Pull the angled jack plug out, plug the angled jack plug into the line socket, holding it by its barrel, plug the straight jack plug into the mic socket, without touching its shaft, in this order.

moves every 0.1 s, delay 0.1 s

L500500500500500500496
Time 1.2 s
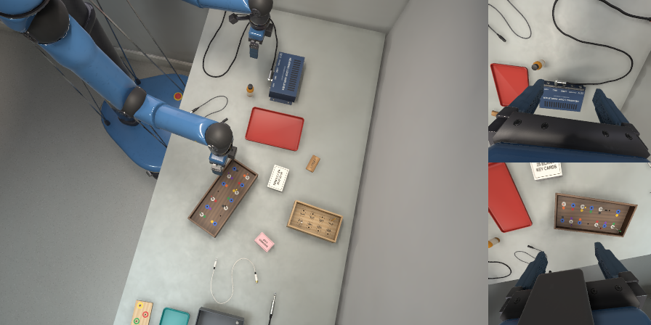C576 R488823338500600500471500404094e420788373 L518829447500600500529500596094e448790480

R501493500498500496500 L500500499499497498500
R502483499495500491500 L502500499498492494487
R503470498492500485500 L503500498496485489500
R505458498489500478500 L503500497494479485488
R504464498490500481500 L504500496492476484500
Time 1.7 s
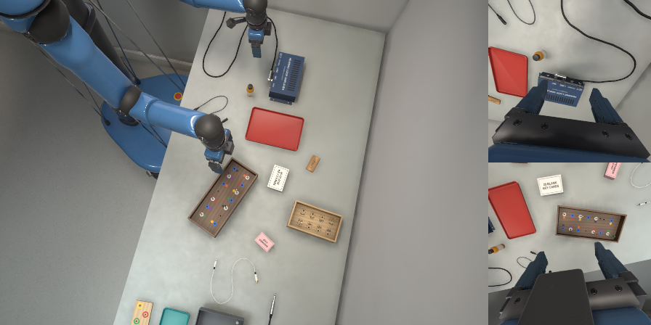C576 R490811337523597488471495405094e414790377 L520829446516599496507503600072e441792482

R501483499 L505500496490476484491
L506500496488477484500
L506500495487477484492
L506500495485477484500
L505499496483479485491
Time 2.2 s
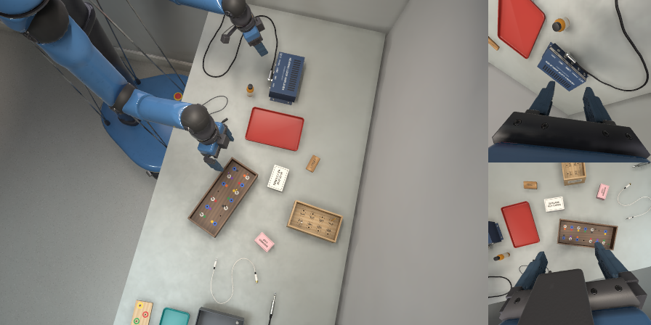C576 R491807337529594484470493405094e412791378 L523829443548587489468529590055e427794489

L504498497482480485500
L503498496481480485491
L503498496479482486500
L504498496478483486492
R500500500 L505498496477484487500
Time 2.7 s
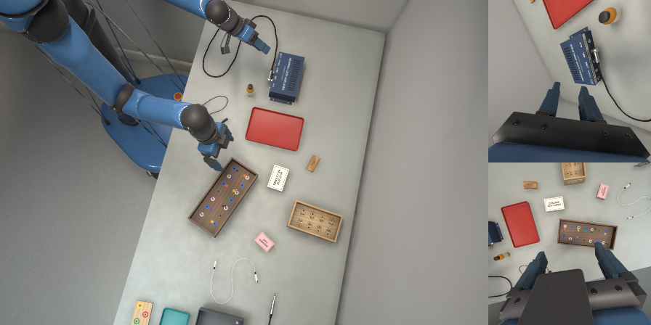C576 R490806337529594484470493405094e412791378 L525828441574565482454569556029e415794496

L504497496476486487491
L503497497476487487500
L502497497477489488500
L502498497480492490500
L501499498489496495500
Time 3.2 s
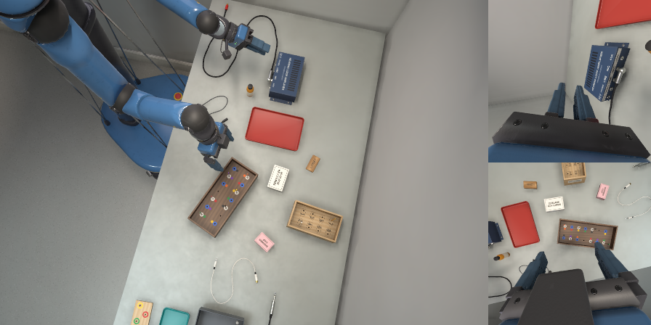C576 R490806337529594484470493405094e412791378 L527827439590537479464593511020e411793500

hold
hold
hold
R500502500 L500502501
R500506500e499507500 L500507501e499507500
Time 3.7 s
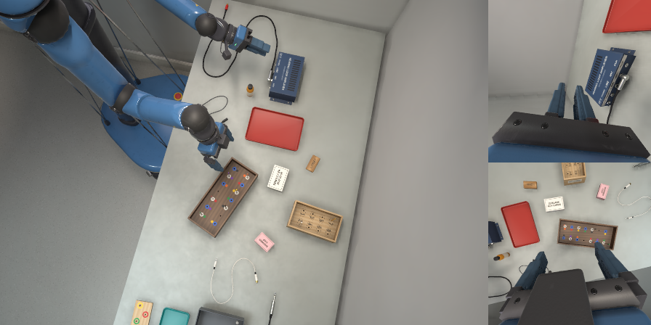C576 R491807337529594484470493405094e412791378 L527827439591536479465593509020e411793500

R500513500e500515500 L500513500e499515500
R500519500e500520500 L500518500e499520500
R500523500e498521501 L500523500e500520500
R500525500e497521501 L500525500e500520500
R500523500e498521501 L500523500e500520500
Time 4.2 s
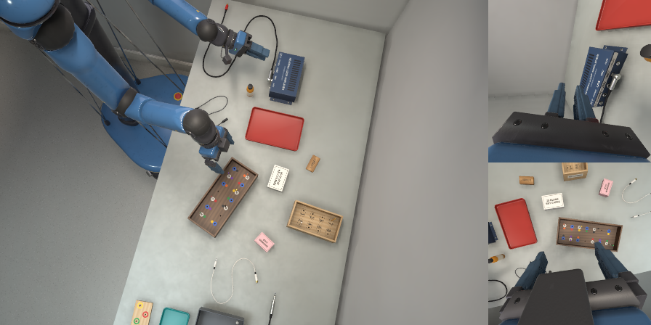C576 R491818337529594484470493405094e411801378 L527838439591536479465593509020e411803500

R500521500e499521501 L500521500e500520500
R499518500e500520500 L500518500e500520500
R500518500e500520500 L500518500e499520500
R500520500e499520500 L499520500e499520500
R500520500e499520501 L499521500e499520500
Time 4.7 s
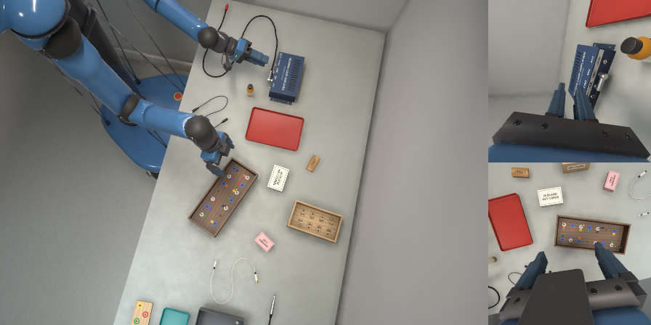C576 R491829337529594484470493405094e411812378 L527850439591536479465593509020e411814500

R500519500e499520500 L500520500e500520500
R500519500e500520500 L500519500e500520500
R500519501e499520500 L500518500e500520500
R500520501e499520500 L500519500e500520500
R500519500e500520500 L500519500e499520500
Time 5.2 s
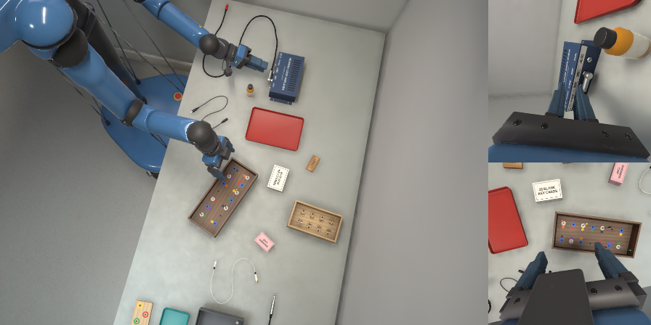C576 R491840337529594484470493405094e411823378 L527861439591536479465593509020e411826500

R500517500e500520499 L500518500e499520500
R500513500e502519499 L500514500e499520501
R500508500e502514499 L500508500e499514501
hold
hold
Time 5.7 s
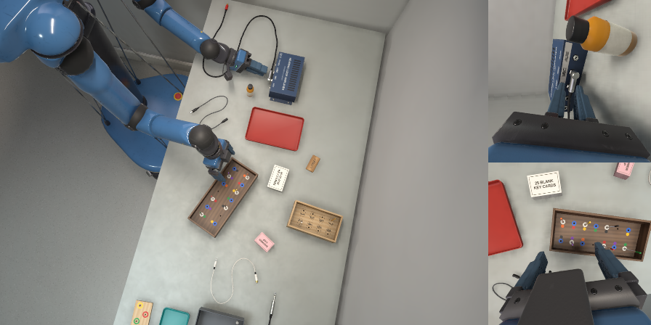C576 R491846337529594484470493405094e412831378 L527867439591536479465593509020e411834500

hold
hold
hold
L505505499
L509509498
L511508498
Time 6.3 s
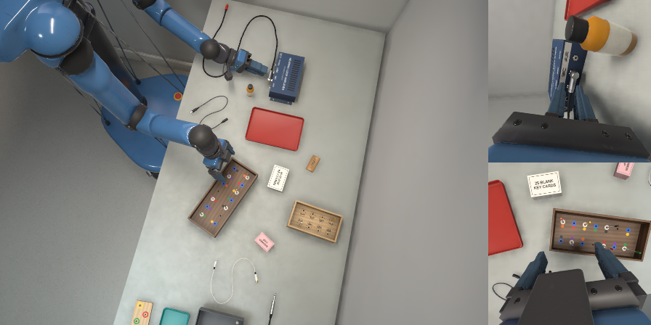C576 R490846337529594484470493405094e412831378 L528868439591536479465593509020e413834499

L510507498499500500500
L508505499
L506502499
L503501499
L502501499
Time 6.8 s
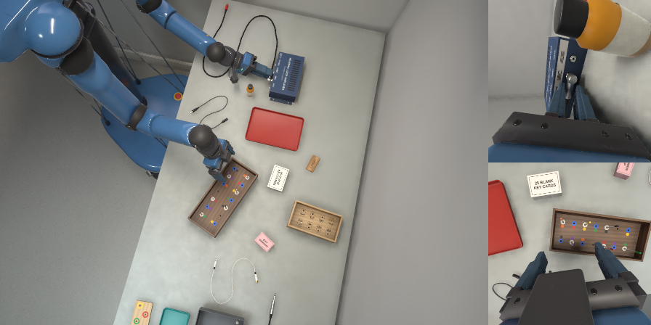C576 R491846337529594484470493405094e412831378 L533871438591536478465593508020e416834496

L501500500
hold
hold
L500500500500500500480
hold
hold
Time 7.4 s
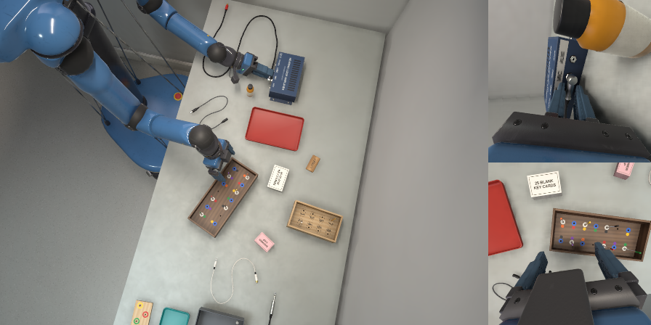C576 R491846337529594484470493405094e412831378 L533871438591536478465593508019e416834496

hold
hold
L498500502
L496500503
L493500504
L491500505
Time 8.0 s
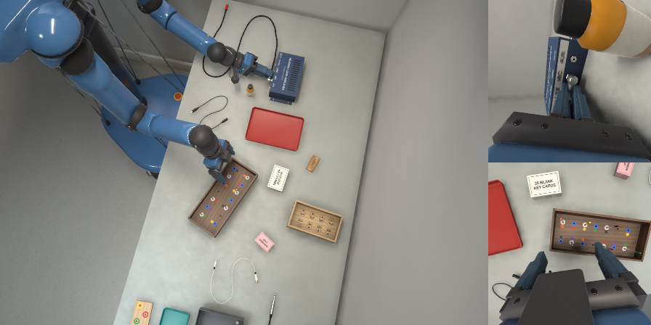C576 R491847337529594484470494405094e412831378 L533871438591536478465593508011e415834496

L488500506
R498498501500500499500 L485500506
L483501506
R498499501 L482501505
L484501504501500500500
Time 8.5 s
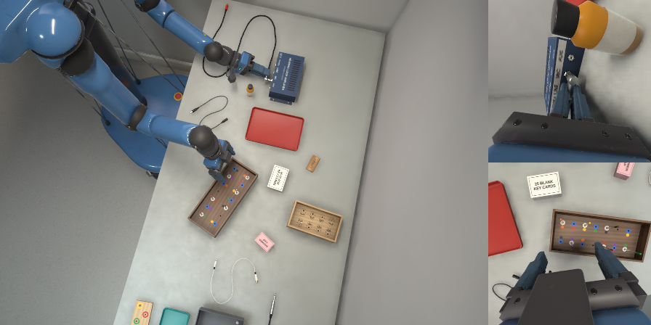C576 R491846337530594485470494405094e412831378 L528871439591535478466594508011e411834500

L488500503
L492500504
L496500507
L500500512
L503500516
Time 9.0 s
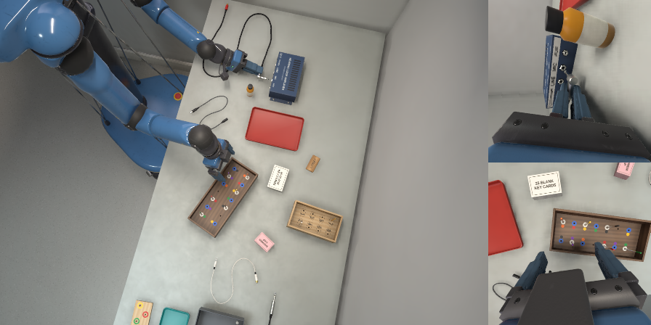C576 R491847337530594485470494405094e412831378 L523871442591536478465593509011e407833503

L504499515
L503499511
L502499507
L501500503
L501500501
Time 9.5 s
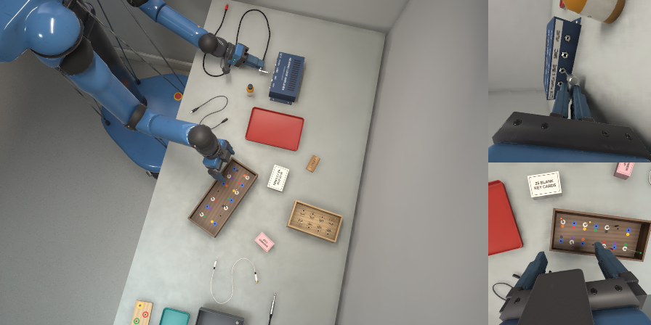C576 R490846337530594485470494405094e412831378 L525871448591535478466593508011e405832502

hold
hold
hold
L502499501
L504499500
L505499499
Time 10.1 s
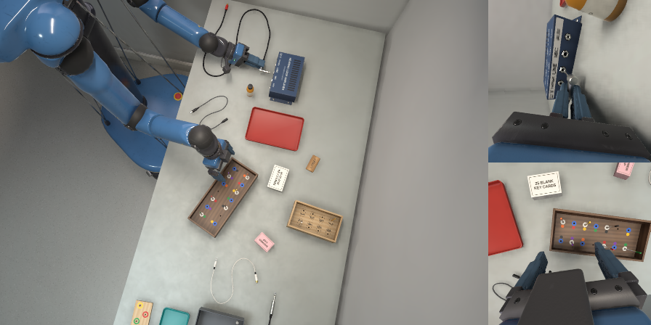C576 R490846337530594485470494405094e412831378 L525871449591536478466593509011e406833502

L506499499
L506499499
L505500498
L504500499
L503500499
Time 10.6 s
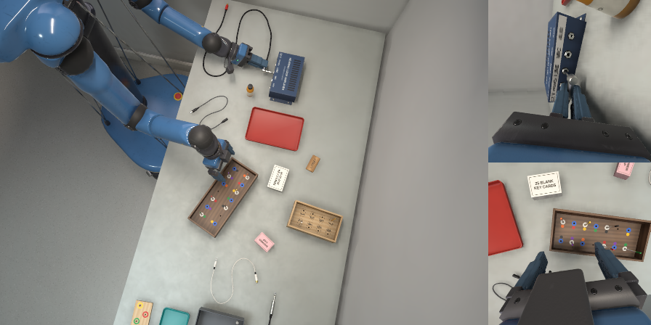C576 R490846337530594485470494405094e412831378 L529871448591535478466593508011e408833500

L502500500
L501500500
hold
hold
L502500498
L504500496
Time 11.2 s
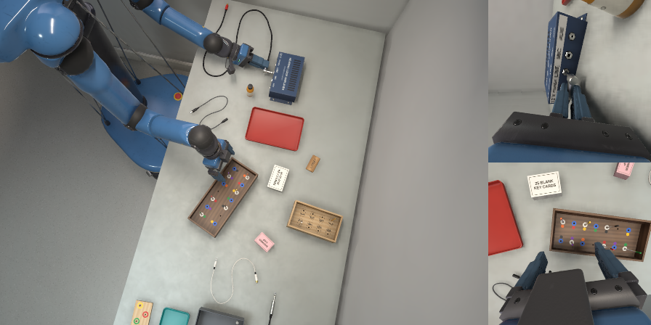C576 R490846337530594485470494405094e412831378 L530871448591535478466594508011e409833500

L505500495
L506500494
L507500493
L508500493
L509500492
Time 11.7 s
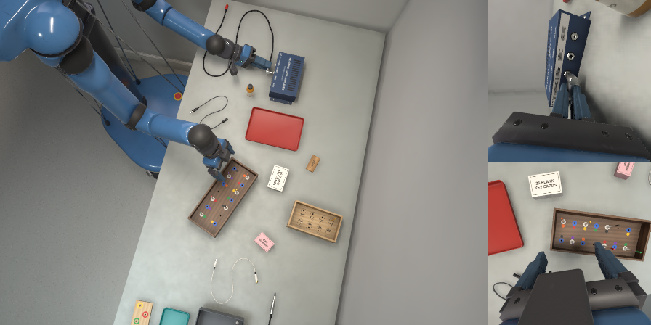C576 R490846337530594484470494405094e412831378 L532871447591536479465593508011e411834498

L510500492
L512500492
L513500493
L513500493
L511500494
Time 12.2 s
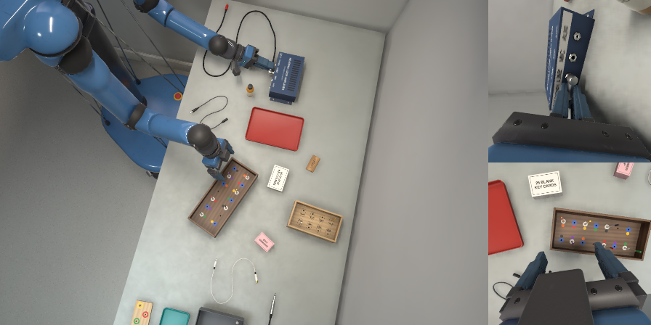C576 R490846337530594484470494405094e411831378 L535871446591536479465593508011e414834496

L505500497
L501499499
L499499500
L497500500
hold
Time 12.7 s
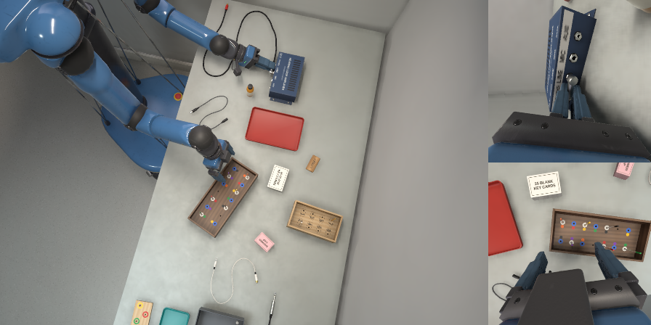C576 R491847337530594485470494405094e412831378 L535871446591536479465593508011e413834497

hold
L499500500
R499500499500499500497 L500500500500500500510
R493500491500497501500
R486499482499495503491 L499499500
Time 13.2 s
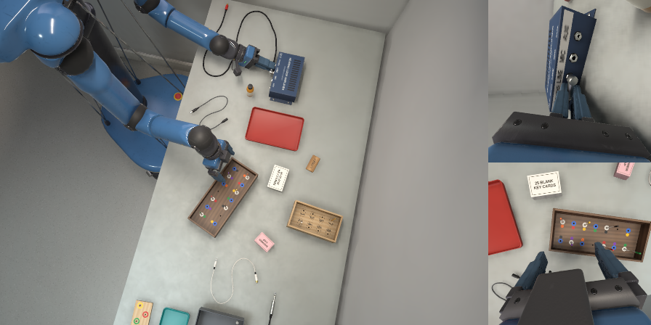C576 R489847335530594485472494404094e411831377 L535871446591536479465593508020e413834497

R478499470499492504500 L496498501
R472499462499490505485 L493497502
R470499458498489505500 L489494502
R470499458497488505494 L486489503
R469500458497489504500 L485478506
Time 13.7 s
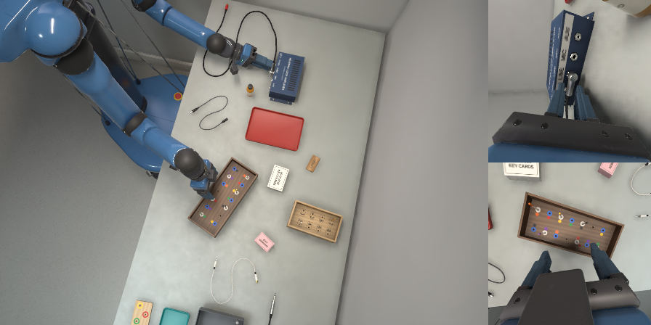C576 R475846315524596487492489401072e411830370 L531868447591536479465593508021e409833499

R470499458496489503494 L486468510
R470499458496489504500 L486461518500499500500
R470499458496489505493 L485459527500497500500
R469499458496489505500 L485459532500494500500
R469499458497489505494 L486463531500492500500
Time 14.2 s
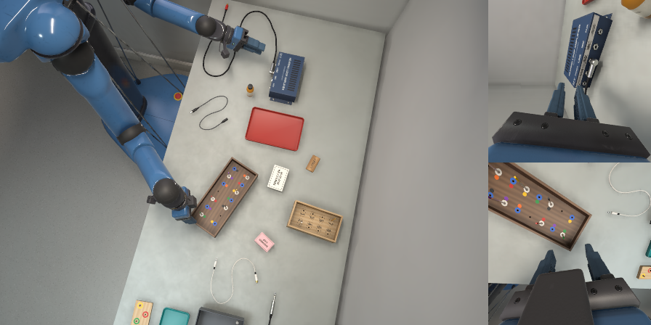C576 R458846292520597486515483403059e409827359 L522848459592536483465593507021e397830504

R470499458498488506500 L491478520500494499500
R470499458499488507494 L498493507
R469500459504488509500 L501500501500499500500
R469500460508488510493
R469499460507488508500
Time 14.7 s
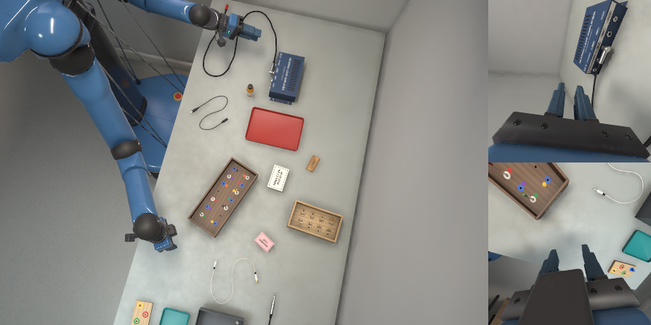C576 R441846269508600495539492408040e409818341 L520842464592536488464593505021e394829505

R469499460503488506494 L500499500
R469498459501488505500
R471498462501489504500
R483499477500493502500
R495499492
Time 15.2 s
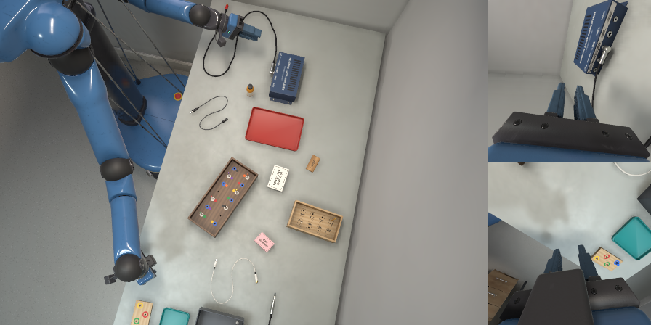C576 R426846249501600501557500418034e407806324 L520842464593536488465593505021e394829505

R500499500499500501500
R501499501
hold
hold
hold
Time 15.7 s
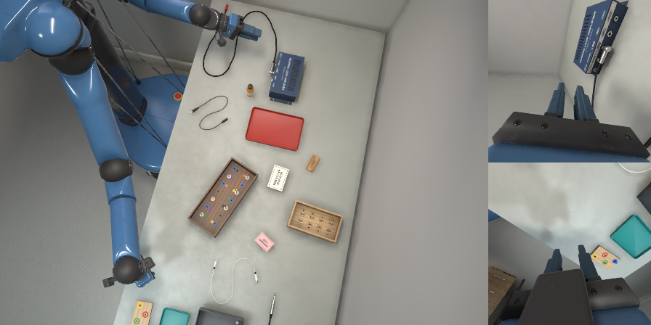C576 R426845249500600500557500418034e407806325 L520842464593536488464593505021e394829505

B500499501
B499496504
B498491509
B496486514
B495482518
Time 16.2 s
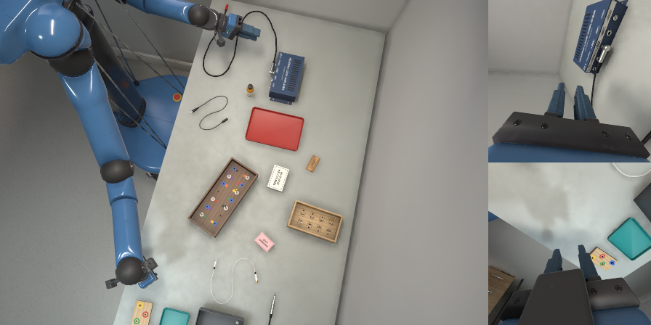C576 R430845247500600499559500419034e408806322 L518842464593536490464593504021e390829502

B495477522
B494473526
B493470530
B492466534
B492462537
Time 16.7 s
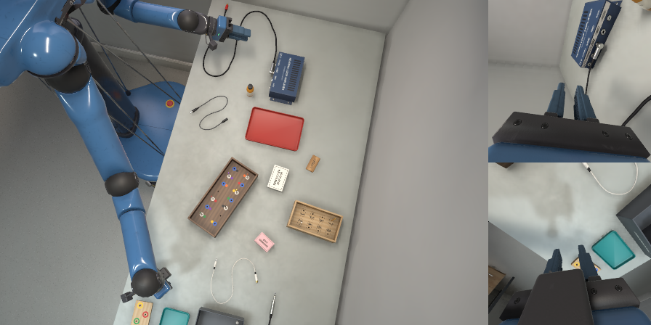C576 R443845239500600500567500426034e414806311 L508842464593536500464593500021e377829488

B491460540
B490458542
B490455544
B490454546
B490452548
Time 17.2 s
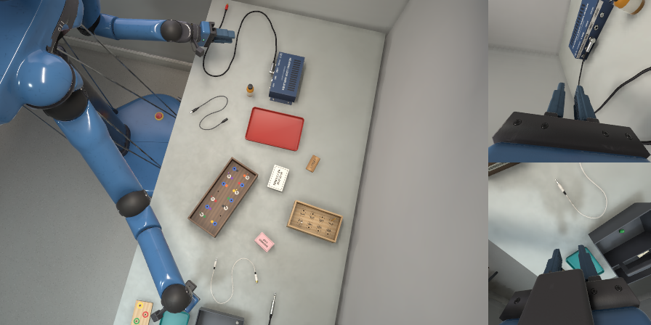C576 R465845229500600500578500438034e425806295 L492842462592536515465593494021e359829464

B490452548
B490451548
B489452548
B489452547
B490454546
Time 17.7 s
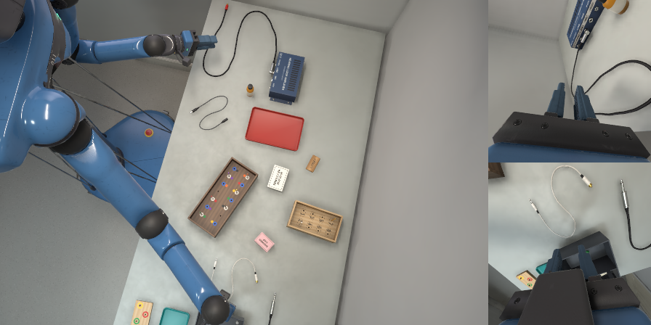C576 R492845222500600500589500454034e440806280 L475842456588536532466593488021e344829434

B491455545
B491457542
B491460540
B491463537
B492466534
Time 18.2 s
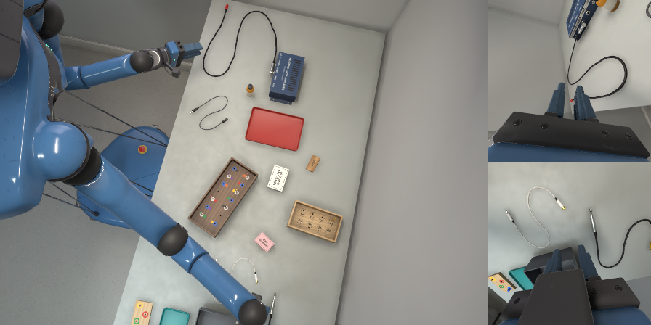C576 R516846221500600500595500468034e455806270 L462842449581536546469593483021e336829407

B493469531
B494473527
B494477522
B495482518
B497486514
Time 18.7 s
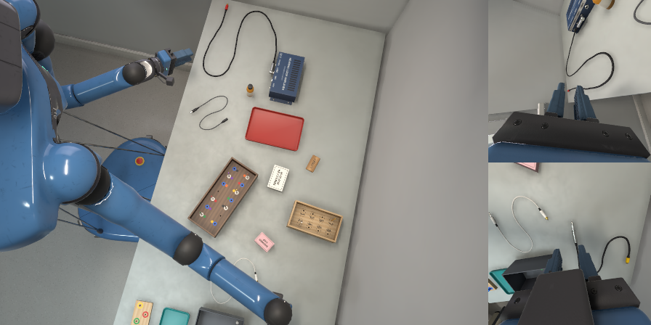C576 R530846222500600500597500478034e465806265 L455842443577536553470593480021e333829389

B498490510
hold
hold
hold
hold
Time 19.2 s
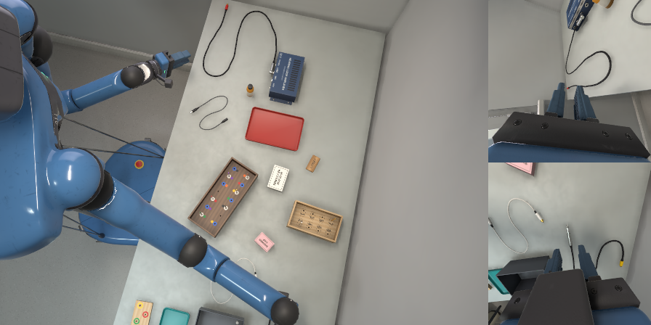C576 R533845222500600500598500479034e467806264 L453842443576536555471593479021e333829386

hold
hold
R499511497
R498523495
R497535492500501500500
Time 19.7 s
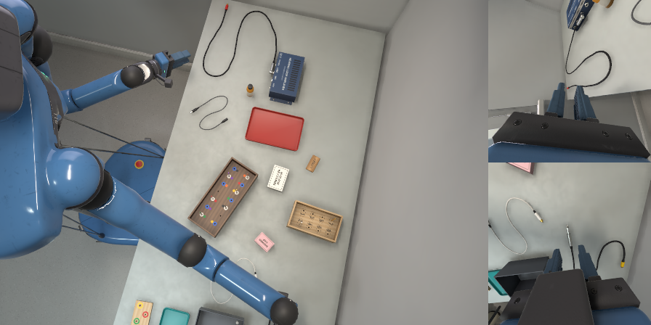C576 R532851221500600500598500479034e466806264 L453842442576536555471593479021e333829386

R497543490
R497542491
R498536493
R499528496
R500521499
